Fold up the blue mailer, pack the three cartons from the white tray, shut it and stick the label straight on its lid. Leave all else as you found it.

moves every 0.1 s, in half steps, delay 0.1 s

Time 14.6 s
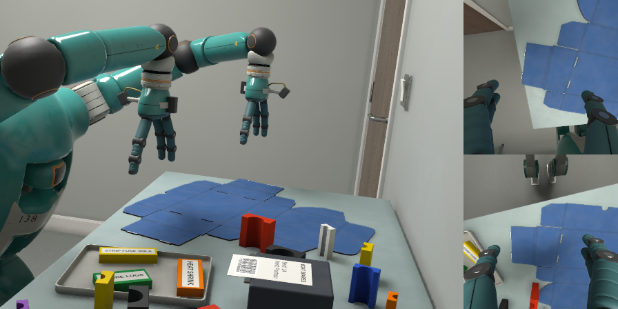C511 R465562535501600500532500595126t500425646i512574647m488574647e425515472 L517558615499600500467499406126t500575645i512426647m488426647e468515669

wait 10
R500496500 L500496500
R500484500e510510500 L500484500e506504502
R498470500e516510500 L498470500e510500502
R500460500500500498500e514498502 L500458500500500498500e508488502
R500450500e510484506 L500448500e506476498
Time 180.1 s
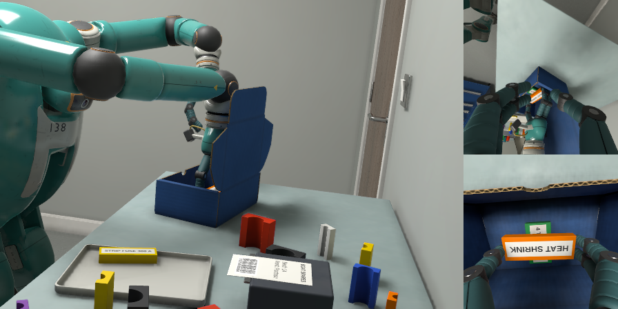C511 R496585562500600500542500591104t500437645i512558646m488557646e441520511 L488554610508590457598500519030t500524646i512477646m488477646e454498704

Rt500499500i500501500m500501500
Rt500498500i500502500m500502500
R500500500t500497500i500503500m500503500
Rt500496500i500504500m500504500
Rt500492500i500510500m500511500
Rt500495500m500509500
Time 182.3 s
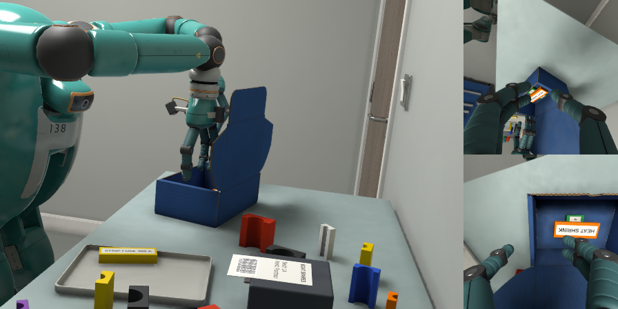C511 R487565537501600500534500594073t500449646i512539646m488539646e432509490 L488554610508590457598500519030t500524646i512477646m488477646e454498704

R464502405498476501500t500510500i500495500m500495500
R465502402498476501500t500509500i500496500m500496500
R466500404500476500500t500512500
R464500405500476500500t500501500e435488449
R463500403500474500500t500504499i500495499m500495499
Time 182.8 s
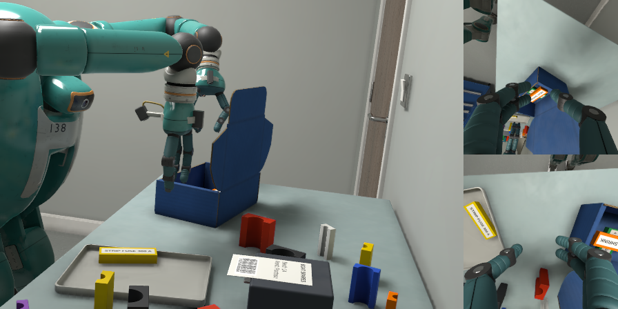C511 R476565509501600500510500600050t500464646i512531646m488531646e412508470 L488554610508590457598500519030t500524646i512477646m488477646e454498704

R465500402501474502500t500505500i500499500m500499500
R466506404501476502500t500505500i500498500m500498500
R466510406500476500500t500502501i500501501m500501501
R466520410499478498500t500502500i500499500m500499500
R469530417500480500500t500501500i500501500m500501500
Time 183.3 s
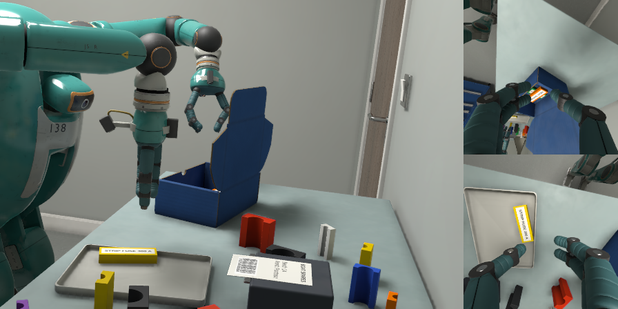C511 R467567483500600500487500599045t500468646i512529647m488529647e395507461 L488554610508590457598500519030t500524646i512477646m488477646e454498704

R479542440498484501500
R488548466498490501500e484508494
R496554486
R500554496
R500536500
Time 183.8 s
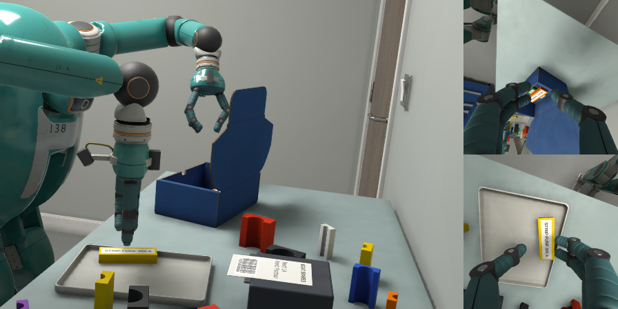C511 R463579474500600500479500598044t500468646i512530646m488530646e391509459 L488554610508590457598500519030t500524646i512477646m488477646e454498704

hold
hold
hold
R501508502
R502516504
R503518503
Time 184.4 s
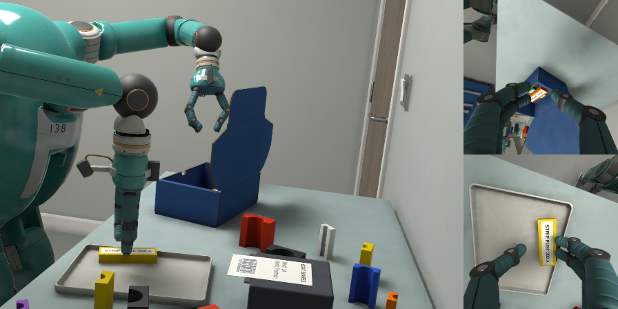C511 R463583474500600500479500598044t500468646i512530646m488530646e391512459 L488554610508590457598500519030t500524646i512477646m488477646e454498704

R504514498
R503510492
R503506486
R503504481
R504504479
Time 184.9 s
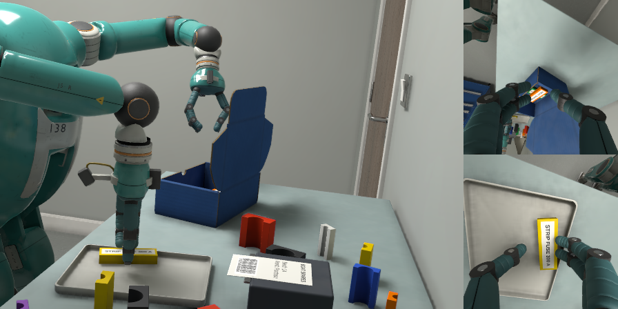C511 R464585473500600500479500598045t500468646i512531646m488531646e392513460 L488554610508590457598500519030t500524646i512477646m488477646e454498704

R504504479
R503504481
R503504486i500498501m500498501
R499504494
R499504503
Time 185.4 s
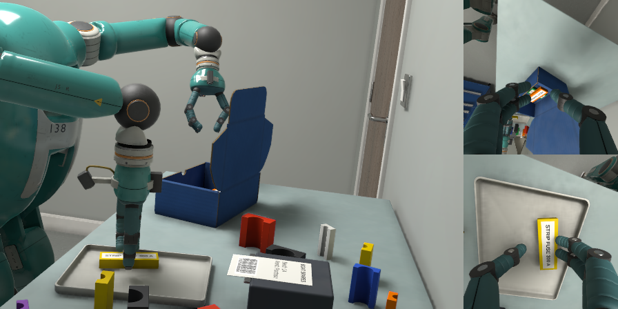C511 R465585469500600500479500598046t500468646i512531646m488531646e392514460 L488554610508590457598500519030t500524646i512477646m488477646e454498704

R497504508m500498500
R498510505
R499516503
R498522501m500501500
R497524499t500504500i500496500m500496500
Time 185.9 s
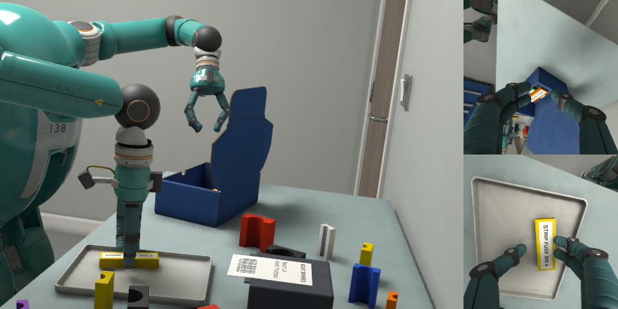C511 R465586470500600500479500598042t500468646i512527646m488527646e392514460 L488554610508590457598500519030t500524646i512477646m488477646e454498704

R498524496t500505500i500501501m500501501
Rt500505500
R501502502499500498500t500504500
Rt500505500
Rt500505500
